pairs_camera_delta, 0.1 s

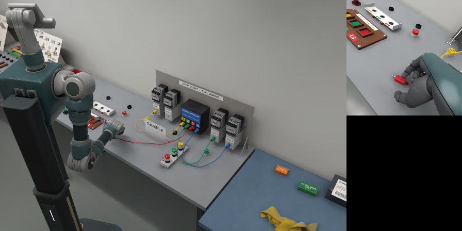R -358 119 1867, -33 69 64, 24 -60 76, 19, tips 15 23 125, 15 70 126, 6 44 74, -10 40 66, -22 39 59. Base. Camera 1255, -2 -80 -61

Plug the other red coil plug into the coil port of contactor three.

position x=+0 y=+4 z=+6 rotation rx=+0.5 ry=+0.2 rz=+2.1 grip=+1 thumb thumb_x=-1 thumb_y=+0 thumb_z=+0 index index_x=+0 index_y=+0 index_z=+0 middle middle_x=+0 middle_y=+0 middle_z=+0 ring ring_x=+0 ring_y=+0 ring_z=+0 little little_x=+1 little_y=+0 little_z=+0 | base forward=+0 left=+0 turn_left=+0.0
